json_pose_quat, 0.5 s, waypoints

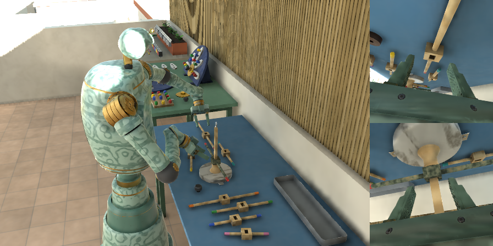R 382 59 133, 73 21 -65, -28 96 -1, 60. L 376 530 67, 18 -61 -77, 96 28 0, 60. Base. Camera 376 -1483 1058, -5 90 -44, 100 4 -3
{"right": {"position": [0.382, 0.059, 0.133], "rotation": [0.416, -0.133, 0.898, 0.055], "gripper": 0.060}, "left": {"position": [0.376, 0.530, 0.067], "rotation": [0.270, 0.565, 0.753, -0.203], "gripper": 0.060}, "base": [0.000, 0.000, 0.000]}

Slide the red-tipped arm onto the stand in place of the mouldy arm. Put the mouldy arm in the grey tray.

{"right": {"position": [0.424, 0.073, 0.096]}, "left": {"position": [0.389, 0.496, 0.020], "rotation": [0.270, 0.565, 0.753, -0.204]}}
